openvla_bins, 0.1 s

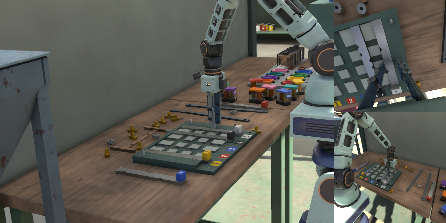R 181 33 1948, 6 96 29, 49 -28 83, 38. Base. Camera 1539, -6 -96 -28

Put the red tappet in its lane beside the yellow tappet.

135 120 143 128 129 129 71 128 128 128
